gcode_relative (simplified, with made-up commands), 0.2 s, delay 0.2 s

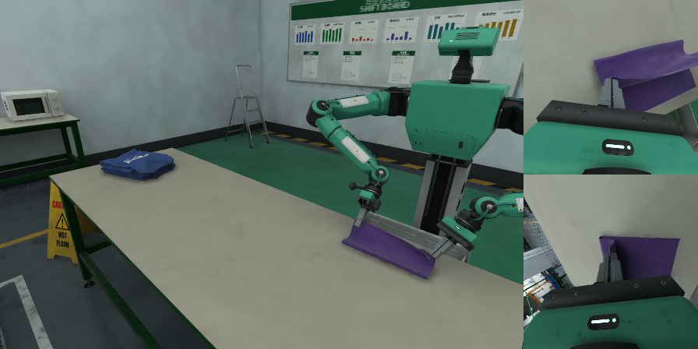R 592 -117 860, 66 1 -75, -75 -2 -66, 2. L 590 151 860, 53 -38 -76, -45 -88 14, 2. Base. Camera 1565 293 1459, -68 -64 -37, -69 73 0

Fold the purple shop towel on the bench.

T1 G91 G1 X-17.3 Y-0.6 Z-7.3 A0.1 B-3.0 C0.0 S3.3
T2 G91 G1 X-16.3 Y-0.3 Z-7.4 A0.3 B-1.7 C0.0 S0.0
